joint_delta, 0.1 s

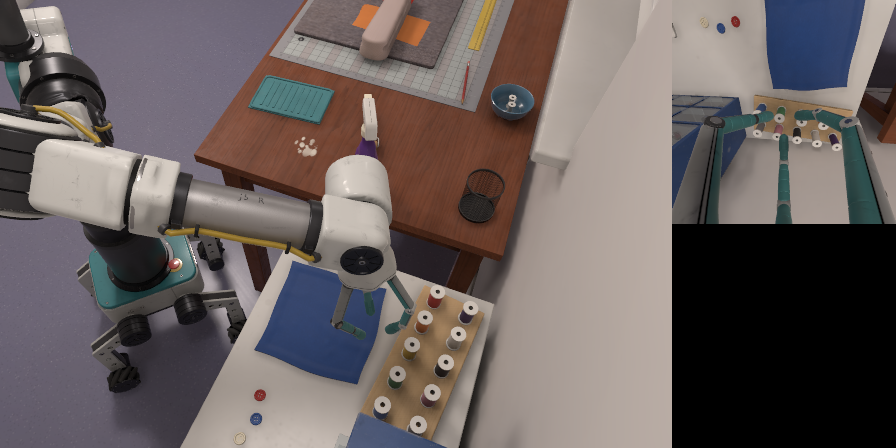R joints 12 133 -34 87 -53 65 143, 412 -669 181, 5 -20 -98, 97 26 0, 37, tips 0 -25 200, 22 12 199, -22 12 199. Torso joints 245. Base. Camera 221 -937 971, 23 50 -84, 91 -41 1

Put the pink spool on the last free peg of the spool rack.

R498499502497502503498501t500500500i500500500m500500500 B500500500
